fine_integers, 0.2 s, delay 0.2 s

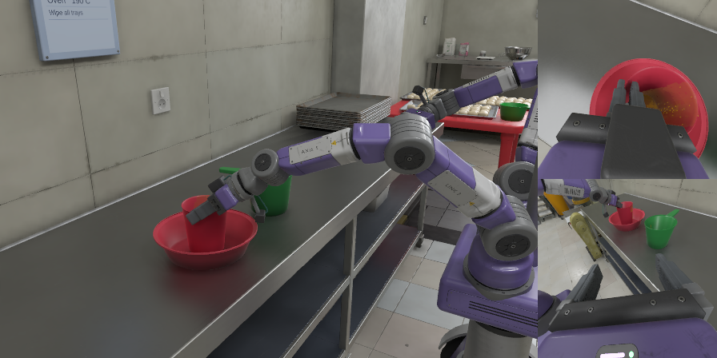R 371 -100 551, 48 81 -35, 87 -49 4, 94. L 670 479 445, 75 35 -57, 36 -93 -9, 11. Camera 5 1232 895, 49 -80 -34, -86 -52 -1
37118,-10020,55147,-18963,-11403,-13505,9400,66997,47930,44525,-25478,-4200,-13045,1127

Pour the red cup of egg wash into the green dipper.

37124,-10006,55141,-18962,-11406,-13504,9400,67025,47884,43808,-25498,-4212,-13040,0
